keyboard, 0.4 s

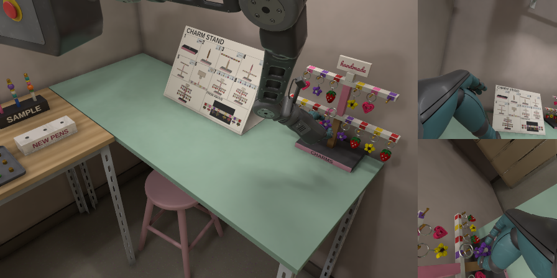R 334 549 779, 64 35 68, 46 53 -71, 15, tips 15 26 124, 15 67 125, 7 45 63, -10 43 56. L -542 396 1118, 83 52 -21, -45 38 -81, 96, tips 15 12 123, 21 -106 124, 4 -106 125, -13 -107 122. Base. Camera 724, 0 61 79, 100 0 0

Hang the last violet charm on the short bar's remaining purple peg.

R> d81 r32 s26 i7 q1 l12 x15
